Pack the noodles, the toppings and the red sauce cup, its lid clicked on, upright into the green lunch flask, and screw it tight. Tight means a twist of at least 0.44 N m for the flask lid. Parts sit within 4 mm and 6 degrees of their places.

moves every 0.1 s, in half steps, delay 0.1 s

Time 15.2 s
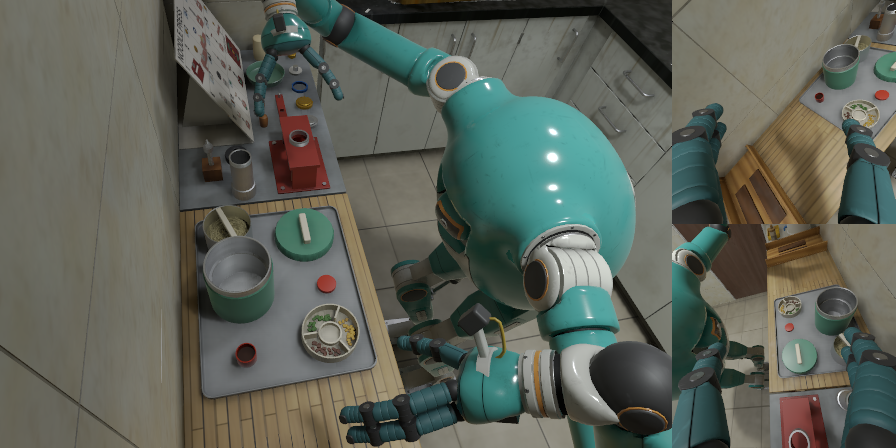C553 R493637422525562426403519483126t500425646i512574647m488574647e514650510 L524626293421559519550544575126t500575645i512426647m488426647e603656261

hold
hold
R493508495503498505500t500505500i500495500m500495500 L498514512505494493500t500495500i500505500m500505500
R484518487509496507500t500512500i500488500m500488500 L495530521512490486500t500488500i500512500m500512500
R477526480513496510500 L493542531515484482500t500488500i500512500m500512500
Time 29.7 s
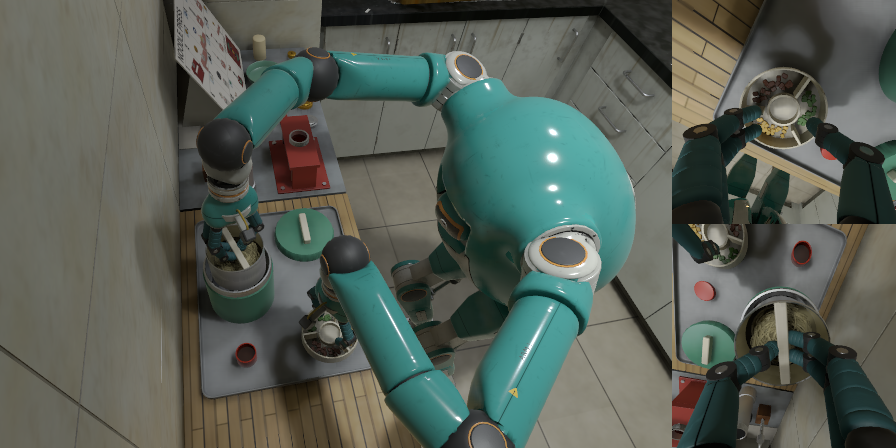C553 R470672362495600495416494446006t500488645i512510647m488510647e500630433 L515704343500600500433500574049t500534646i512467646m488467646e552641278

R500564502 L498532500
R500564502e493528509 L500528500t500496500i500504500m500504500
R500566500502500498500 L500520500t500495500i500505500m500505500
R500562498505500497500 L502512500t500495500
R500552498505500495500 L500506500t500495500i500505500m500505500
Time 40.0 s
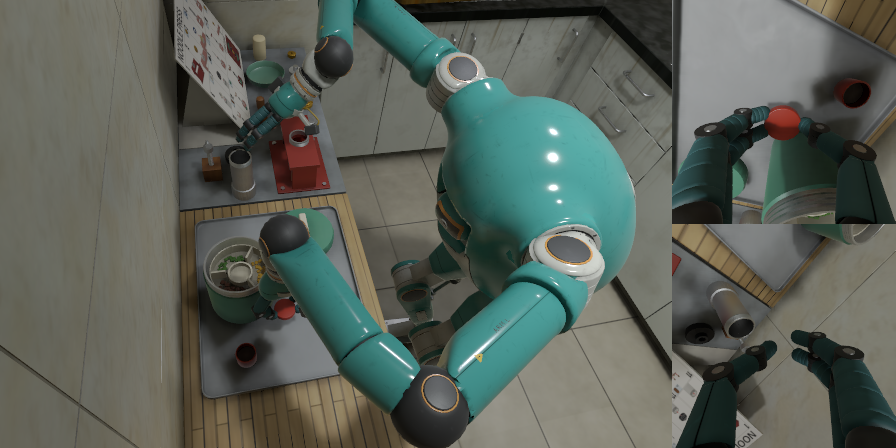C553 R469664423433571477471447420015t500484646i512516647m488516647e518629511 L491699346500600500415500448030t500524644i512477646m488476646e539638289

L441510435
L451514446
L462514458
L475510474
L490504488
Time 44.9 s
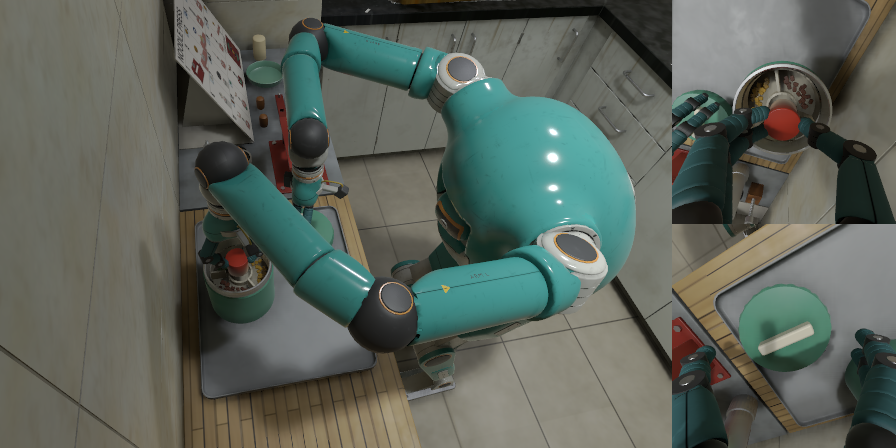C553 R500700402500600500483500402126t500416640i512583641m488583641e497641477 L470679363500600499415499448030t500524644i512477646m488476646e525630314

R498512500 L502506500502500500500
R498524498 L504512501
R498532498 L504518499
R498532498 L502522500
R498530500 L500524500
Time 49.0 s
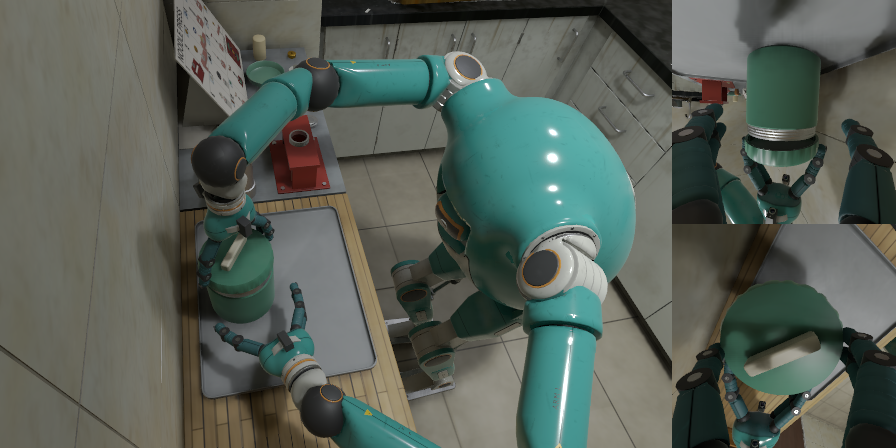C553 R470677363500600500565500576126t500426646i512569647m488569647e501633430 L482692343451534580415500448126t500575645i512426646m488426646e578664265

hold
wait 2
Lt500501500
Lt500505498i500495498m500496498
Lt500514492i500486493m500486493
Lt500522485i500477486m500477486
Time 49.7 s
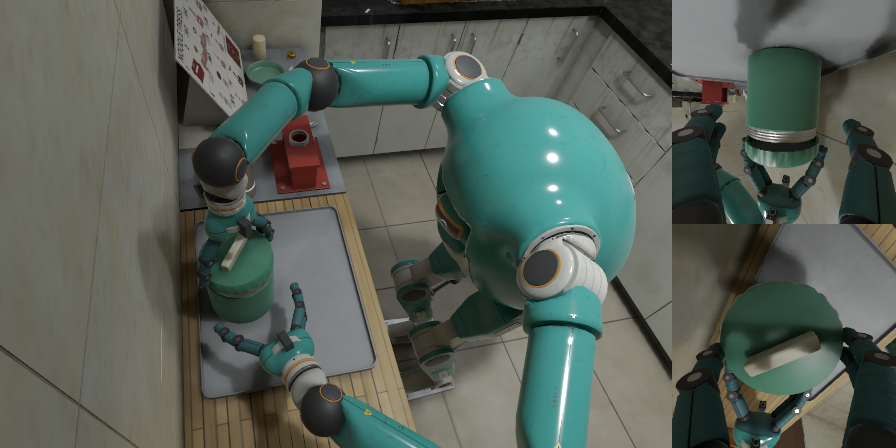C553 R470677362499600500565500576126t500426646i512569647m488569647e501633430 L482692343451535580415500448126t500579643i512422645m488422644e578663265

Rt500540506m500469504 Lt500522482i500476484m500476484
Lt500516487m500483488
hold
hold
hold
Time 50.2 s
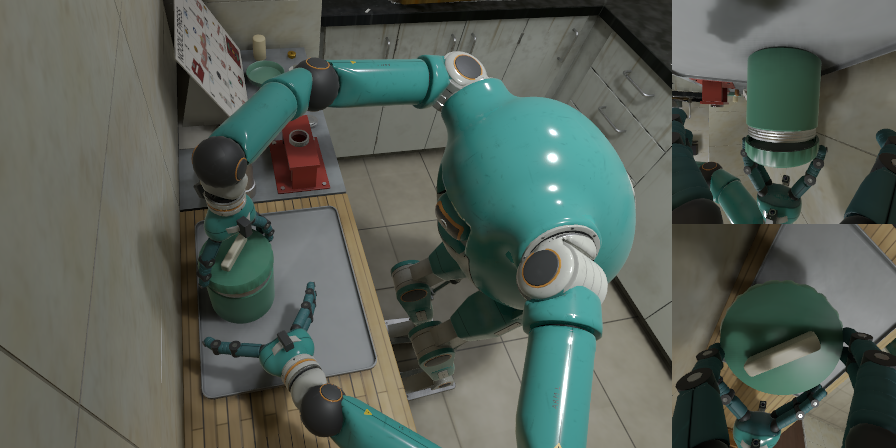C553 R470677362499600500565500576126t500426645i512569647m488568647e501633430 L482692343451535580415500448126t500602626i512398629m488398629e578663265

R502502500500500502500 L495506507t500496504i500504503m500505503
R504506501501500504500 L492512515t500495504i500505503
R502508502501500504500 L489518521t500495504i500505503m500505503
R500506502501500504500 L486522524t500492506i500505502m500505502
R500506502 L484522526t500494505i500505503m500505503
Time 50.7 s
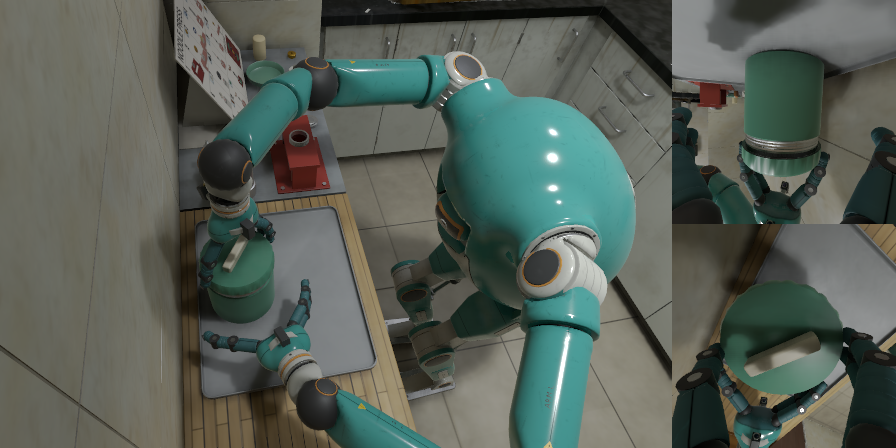C553 R470678363497600501565502576126t500426645i512569647m488568647e500634431 L480695347451535580414500448126t500598630i512403632m488403632e576665267

R502506500 L484522526t500495504i500505503m500505503
R500506500 L484518524t500495504i500505504m500505504
R500506500 L487516522t500495504i500505503m500505503
R500508500 L489514521m500506504
R500506500500508500500 L489510517t500495503i500507504m500506504
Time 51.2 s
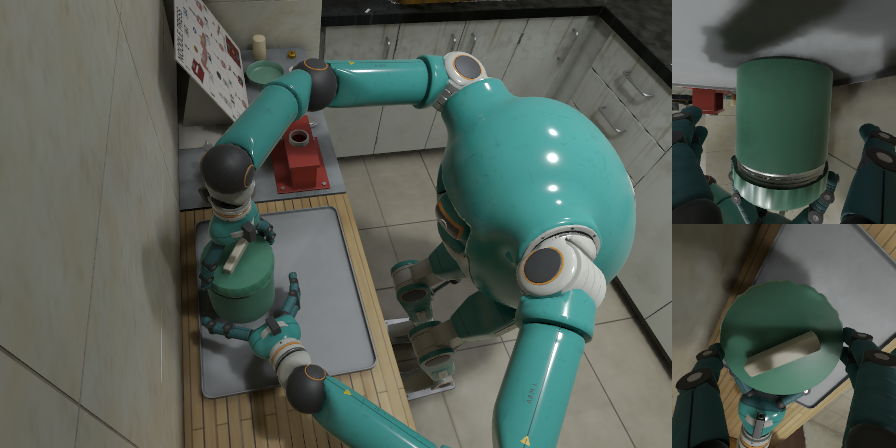C553 R470680363496600501565502576126t500426645i512569647m488568647e500635432 L476700353451535580414500448126t500589637i512410637m488411637e569670270

R500504498500546500500 L489510517t500495504i500505504
R501504496500588498500 L489510517t500495503i500504503m500504503
R501504496500606498500 L489510519t500496503i500503503m500504503
R499504496502610498500 L489510517t500495503i500505503m500505503
R499504496502612498500e506496485 L490508513i500505503m500505503
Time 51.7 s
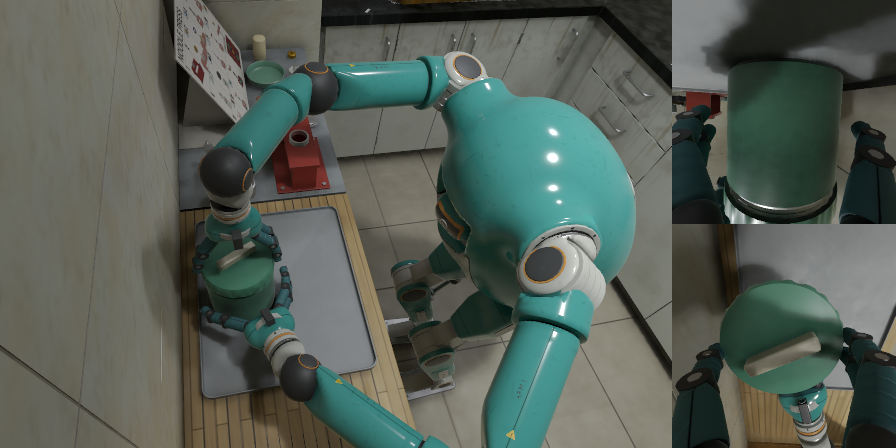C553 R471680362497600503598502522126t500425645i512569647m488568647e500635430 L473703358451535580414500448126t500583641i512416641m488417642e565672273

R499504496502612498500 L492506511t500496502i500506503m500505503
R496504497501610496500 L495504507t500496502i500505503m500505503
R496504497501610496500 Li500504503m500505503
R496504497501610496500t500539506m500468504 Li500504502m500505502
R494504499501610496500e502500498 Lt500498501i500505501m500505501
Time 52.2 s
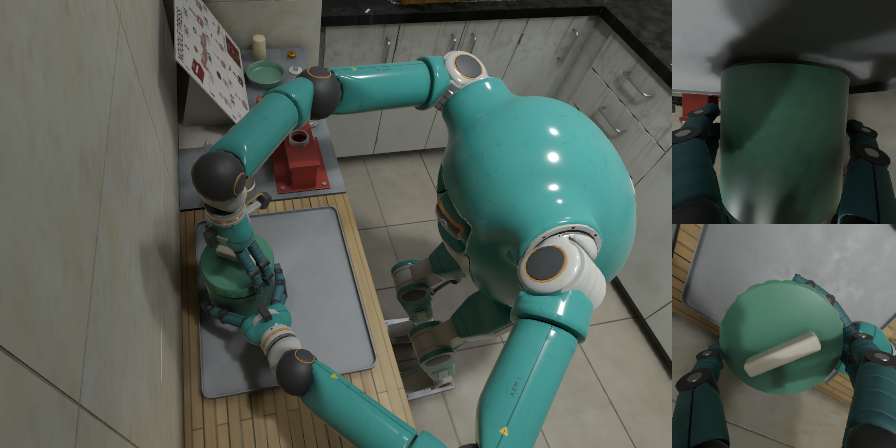C553 R470680362500600505568503427126t500425645i512569647m488568647e502635426 L472704360451535580415499448126t500577644i512423645m488424646e563673274

R494504499498610498500 Lt500497501i500506501m500505500
R496504501498610498500 Lt500496501i500505501m500505500
R495504503498610498500 Lt500496500i500506500m500501500
R495504503500610498500e494502513 Lt500495500i500505500
R495504503500610498500 Lt500495500i500501500m500500501
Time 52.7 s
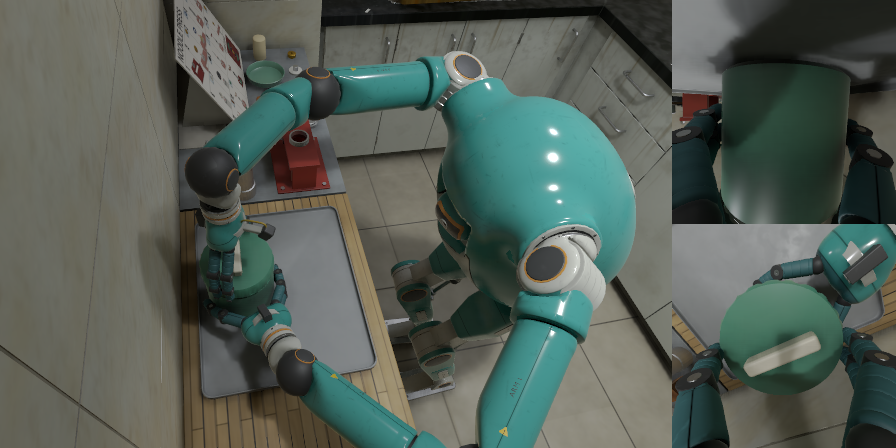C553 R469681362503600501472502404126t500425645i512569647m488568647e501636427 L472704360451535580414499448126t500572645i512430646m488428646e563673274

R497502504500610498500 Lt500494502i500506502m500508502
R497502506500610498500e493500521 Lt500480505i500518504m500520504
R499502506500610498500 Lt500466506i500530505m500530505
R501502504502610498500 Lt500461504i500533504m500532504
R501502504503610496500e498494514 Lt500461503m500533504
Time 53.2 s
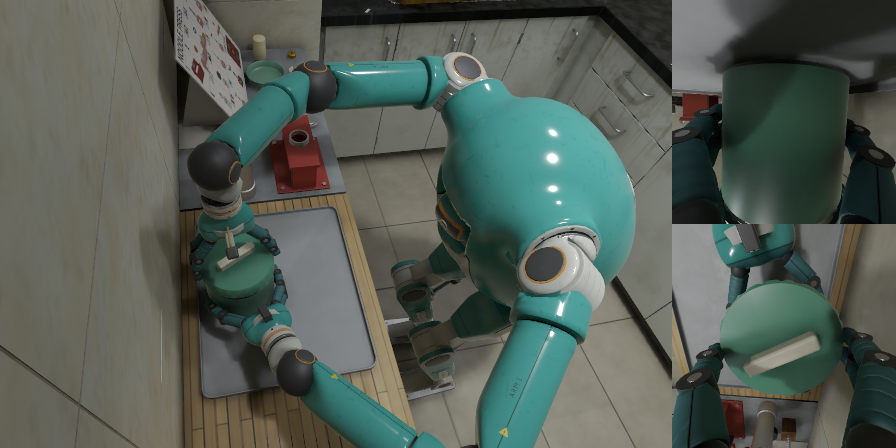C553 R469681362502600496403501476126t500425645i512569647m488568647e500636431 L472704360451535580415499448121t500569646i512432646m488430647e563673274

R501502504501610496500 Li500533504
R503502505501610496500
R504502503501610496500
R504504503501610496500t500529506i500476504m500476504
R504502501501610496500t500509503i500492502m500492502e502492502
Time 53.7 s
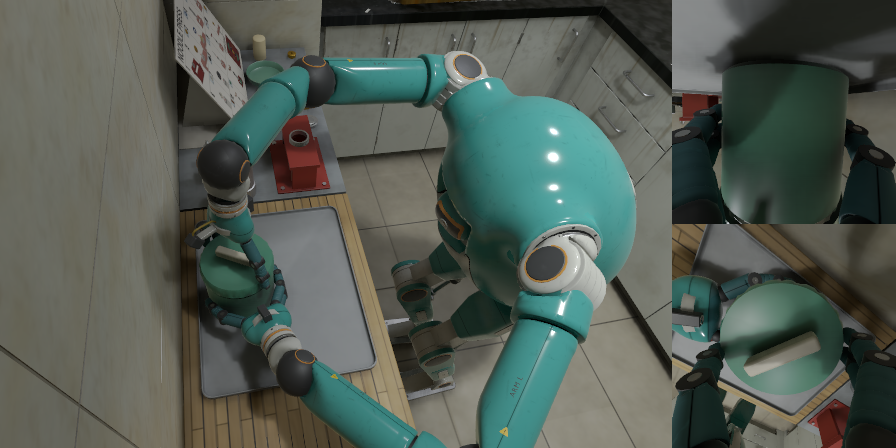C553 R469681363497600497430500571126t500425645i512569647m488568647e499635434 L472704360451535580415499448121t500569646i512432646m488430646e563672274

R504502501501604496500t500499500i500501500m500501500
R504502501499572496500t500498499i500502500m500502500
R502502500498536498500t500497499i500503500m500503500
R500500500498514500500t500497498i500504499m500504500
Rt500491494i500510495m500511495
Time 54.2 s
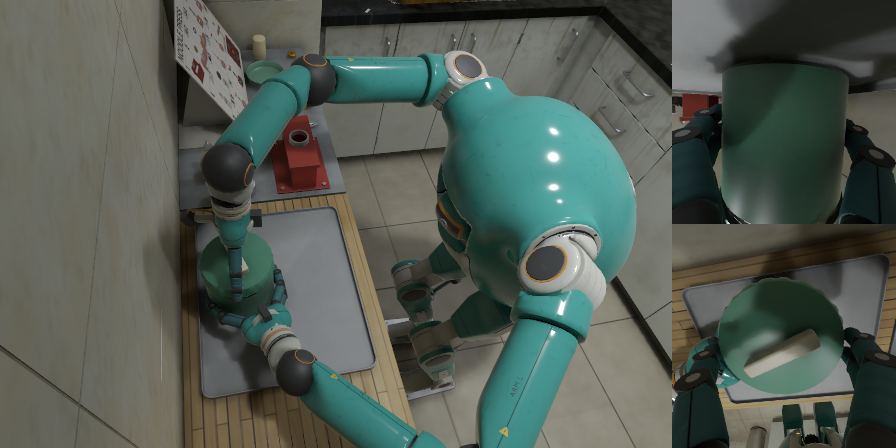C553 R470681363496600498489501599126t500421644i512572647m488572646e499634434 L472704360451535580414499448121t500569646i512432646m488430646e563672274

Rt500494496
Rt500497498
Ri500504498
hold
hold
R498500500500454500500
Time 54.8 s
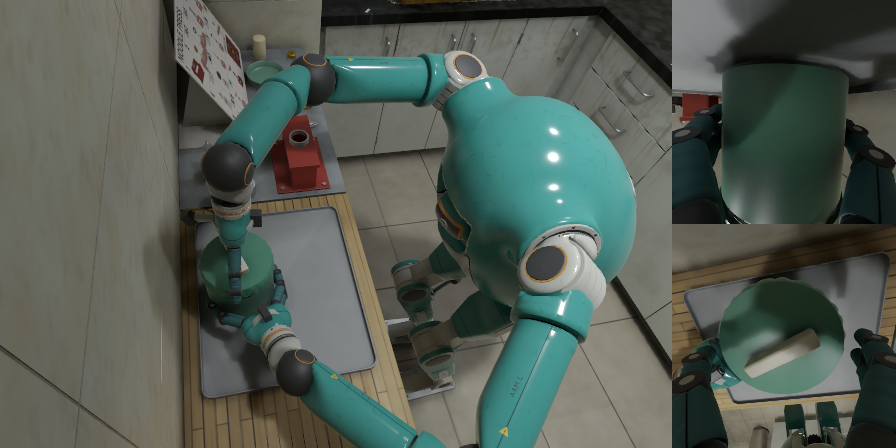C553 R470681363496600498489502599126t500416640i512582642m488582641e499634434 L472704360451535580414499448121t500569646i512432646m488430646e563672274

R498500500500408500500
R498502500500392500500
R498502500500392500500e501500494
R498502498500392502500
R498500498500390502500
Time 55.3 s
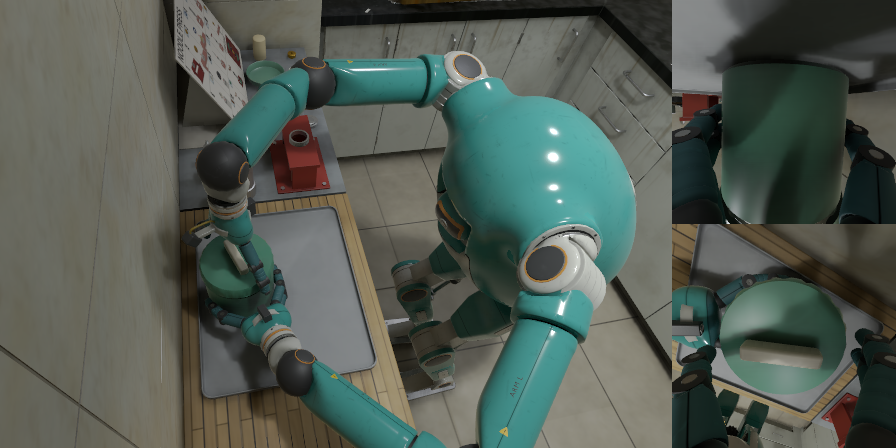C553 R470682363499600497424501565126t500416640i512582642m488582641e499635434 L472704360451535580414499448121t500569646i512432646m488430646e563673274

R498500498500390502500
R500502498500390502500e502498488
R500502500500392502500
R498500500500392502500
R500502498500392502500
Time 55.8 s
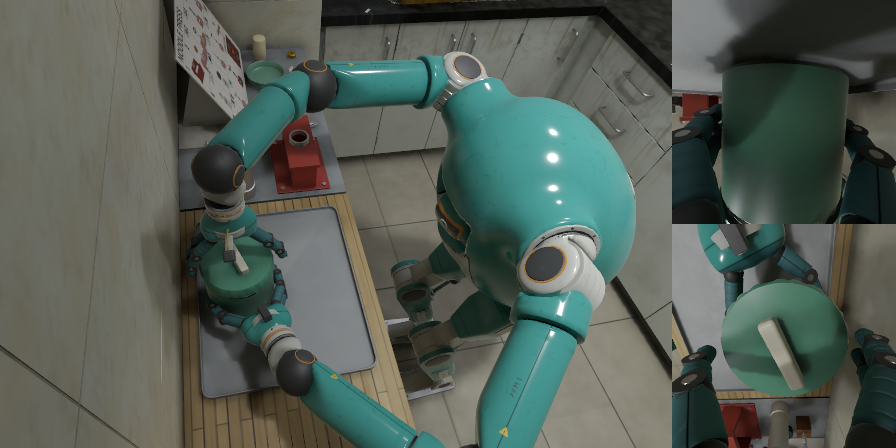C553 R469682363501600498405500468126t500416640i512582642m488582641e500636432 L472704360451535580414499448121t500569646i512432646m488430646e563673274

R500502498500390502500e503496492
R500502498499390504500
R500500498497392504500t500506504i500496503m500498502
R500500498498392502500i500495503m500497502
R500500500498392502500t500506503i500494503m500497502
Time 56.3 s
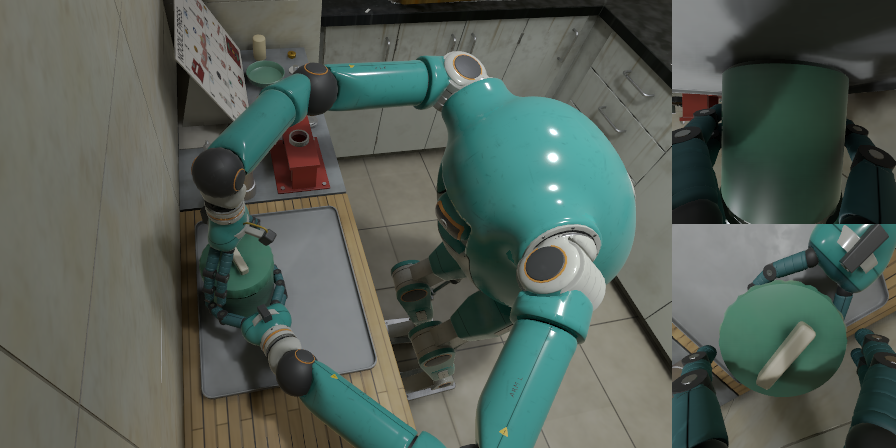C553 R470682362500600500478500402126t500417641i512582642m488582642e500636430 L472704360451535580414499448121t500569646i512432646m488430646e563673274

R500502500498390502500t500505502i500493503m500495503e500496502 Lt500462503i500534504
R500500502498398502500
R500498500500432502500t500497499m500496503
R500502500500468502500t500496498i500495501m500495502
R500500500500492500500i500494501m500494502
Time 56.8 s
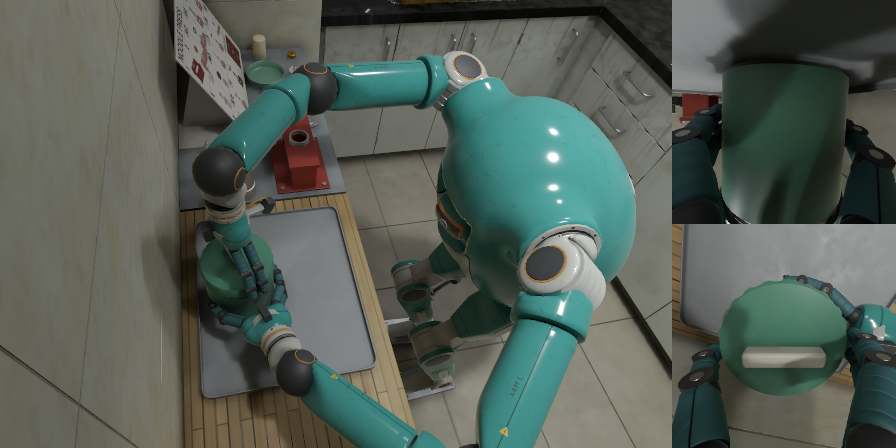C553 R470682362500600500563500423126t500423644i512574646m488577645e500636430 L472704360451535580415499448121t500569646i512432647m488430647e563673274

R500500502500504500500m500494501
R500500500500506500500i500500501m500495500
R498500502500514500500t500510505i500495502m500496502
R498500502500550498500t500524508i500483504m500485504
R498500500502588498500t500538509i500471505m500474506
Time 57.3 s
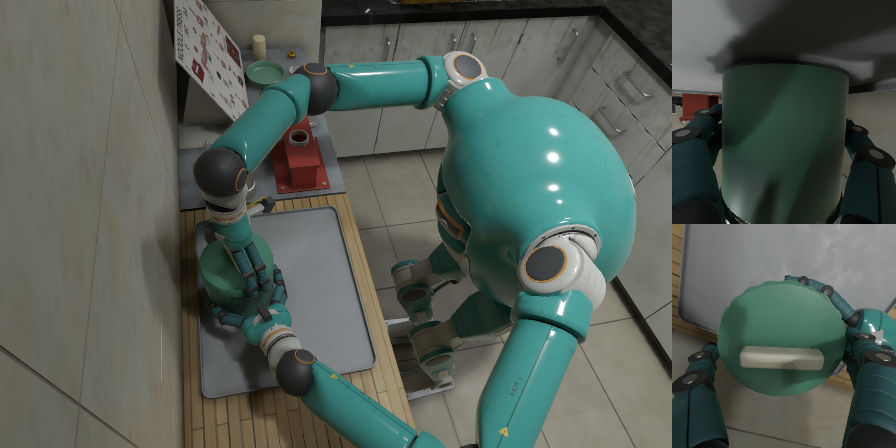C553 R470682362500600500562500422126t500421643i512572647m488571646e500636431 L472704360451535580414499448121t500569646i512432647m488430647e563673274

R498502500502606498500t500539507i500468505m500469506
R498502500500608498500t500540507i500467504m500469505e499498504
R498502502500608498500
R500504500502608498500
R500504500502608498500e500496498
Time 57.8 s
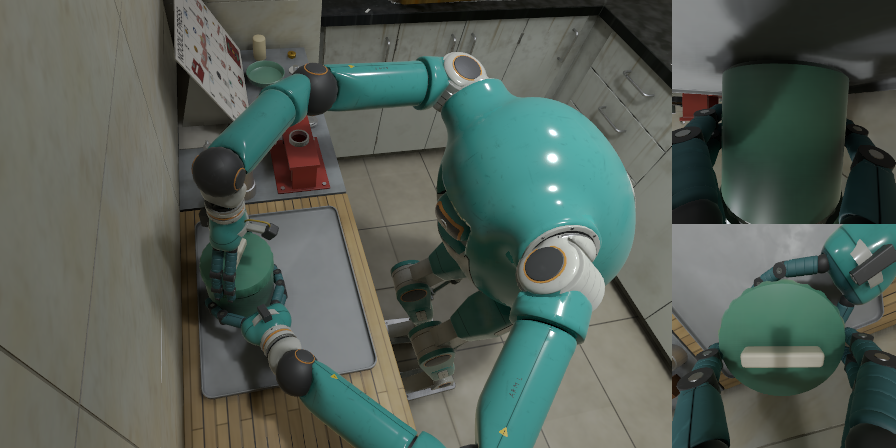C553 R469682362500600500474500403126t500425646i512570647m488570648e500636430 L472704360451535580414499448121t500569646i512432647m488430647e563673274

R500504502502608498500
R500504502502608498500
R500504502502610498500
R500504500501608496500e500498500
R502504500501608496500
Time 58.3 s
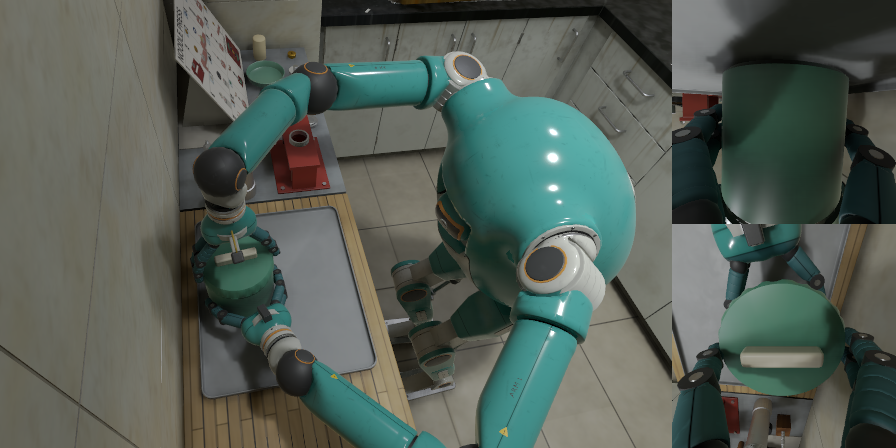C553 R469682362499600500404499472126t500425646i512569647m488569648e500636431 L472704360451535580414499448121t500569646i512432647m488430647e563673274

R502504500501608496500
R502504500501608494500
R502504500501608494500e501500496
R502504500501608496500t500529506i500475504m500478504
R502504500499608496500t500510503i500492502m500493502
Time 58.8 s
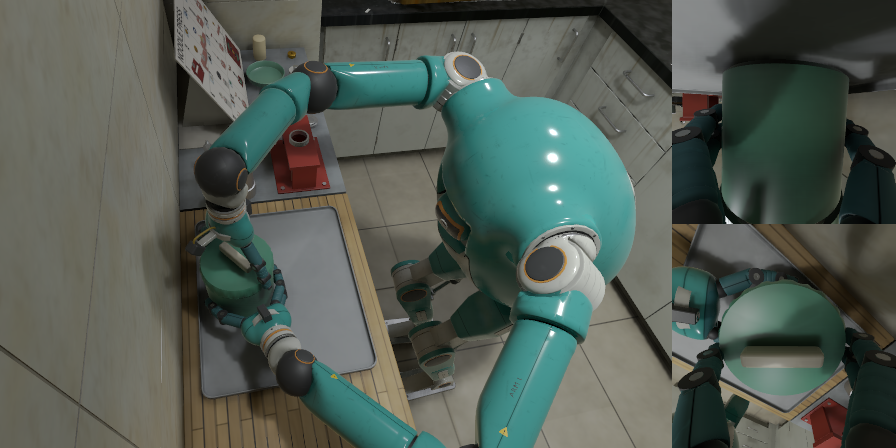C553 R469682363498600501426498567126t500425646i512570647m488569647e500635431 L472704360451535580414499448121t500569646i512432647m488430647e563673274

R500504498499602496500t500499500i500501500m500501500e501498504
R500504500499570496500t500498499i500502500m500502500
R500502500498536498500t500497499i500502501m500502500
Rt500496498i500503500m500503499 Lt500463503i500535504m500532504
R500500500498504500500t500491494i500509495m500509495
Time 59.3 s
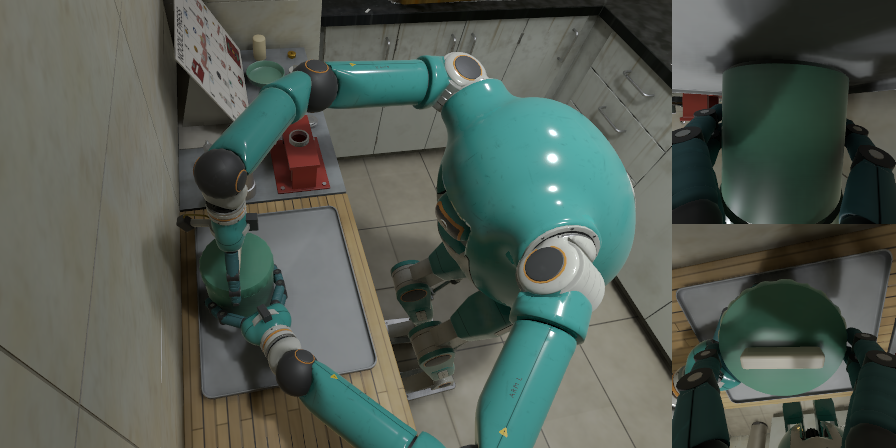C553 R469683363499600501491499600126t500422644i512573646m488573647e500635431 L472704360451535580414499448121t500569646i512432647m488430647e563673274

Rt500493495
Rt500497498i500507496
hold
hold
hold
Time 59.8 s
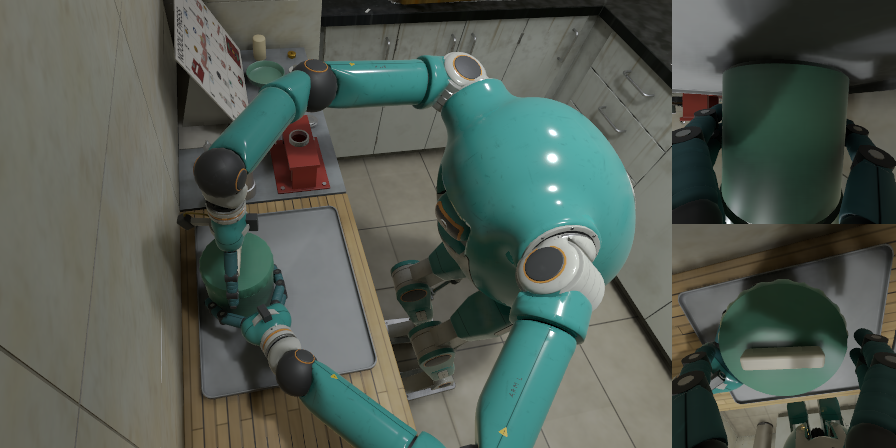C553 R469683363500600500493500600126t500416640i512582642m488582642e500635431 L472704360451535580414499448121t500569646i512432647m488431647e563673274

R500500500500454500500
R498500500500408500500
R498500498498392502500
R500500498498392502500e500500500
R500500500500392502500
